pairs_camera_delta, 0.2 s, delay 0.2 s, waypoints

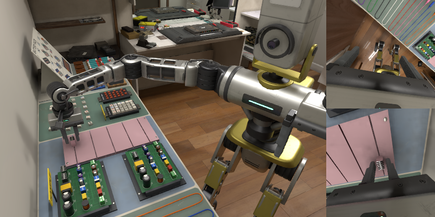R -351 117 897, 0 82 57, -92 23 -33, 29. L 264 100 404, 0 82 57, -75 -38 54, 110. Base. Camera 639, 0 -82 -57

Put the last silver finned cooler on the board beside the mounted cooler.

R: position x=+0 y=+2 z=+1 rotation rx=+0.0 ry=+0.1 rz=-0.1 grip=+1 | L: position x=+0 y=+0 z=+0 | base forward=-1 left=+0 turn_left=+0.0
